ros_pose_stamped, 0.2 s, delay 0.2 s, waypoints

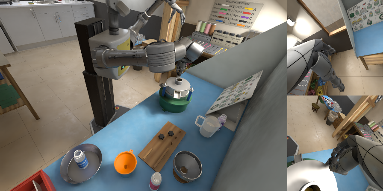R 523 48 985, 0 0 -100, -31 95 0, 25, tips 15 30 134, 26 70 136, 7 71 135, -10 44 70. L 386 555 1196, 0 0 -100, -100 0 0, 104, tips 9 10 133, 25 -112 135, 7 -113 135, -11 -113 131. Base. Camera 502 -834 1464, -19 74 -65, 95 30 7
right_pose: {position: {x: 0.5234, y: 0.0477, z: 0.9848}, orientation: {x: -0.155, y: 0.988, z: -0.001, w: 0.001}}
right_gripper: {position: 0.0246}
right_thumb: {thumb_x: 0.0152, thumb_y: 0.0301, thumb_z: 0.1340}
right_index: {index_x: 0.0262, index_y: 0.0704, index_z: 0.1358}
right_middle: {middle_x: 0.0066, middle_y: 0.0714, middle_z: 0.1352}
right_ring: {ring_x: -0.0103, ring_y: 0.0436, ring_z: 0.0698}
left_pose: {position: {x: 0.3855, y: 0.5552, z: 1.1962}, orientation: {x: 0.707, y: -0.707, z: 0.000, w: 0.001}}
left_gripper: {position: 0.1037}
left_thumb: {thumb_x: 0.0088, thumb_y: 0.0099, thumb_z: 0.1331}
left_index: {index_x: 0.0249, index_y: -0.1124, index_z: 0.1349}
left_middle: {middle_x: 0.0065, middle_y: -0.1126, middle_z: 0.1353}
left_ring: {ring_x: -0.0113, ring_y: -0.1133, ring_z: 0.1313}
base: {forward: 0.0000, left: 0.0000, turn_left: 0.000}

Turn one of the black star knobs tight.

right_pose: {position: {x: 0.5240, y: 0.0476, z: 0.9840}, orientation: {x: -0.007, y: 1.000, z: -0.001, w: -0.001}}
right_gripper: {position: 0.0085}
right_thumb: {thumb_x: 0.0183, thumb_y: 0.0601, thumb_z: 0.1228}
right_index: {index_x: 0.0231, index_y: 0.0524, index_z: 0.1298}
right_middle: {middle_x: 0.0064, middle_y: 0.0561, middle_z: 0.1292}
right_ring: {ring_x: -0.0103, ring_y: 0.0436, ring_z: 0.0656}
left_pose: {position: {x: 0.3854, y: 0.5556, z: 1.1961}, orientation: {x: 0.707, y: -0.707, z: 0.000, w: 0.001}}
base: {forward: 0.0001, left: -0.0011, turn_left: 0.000}
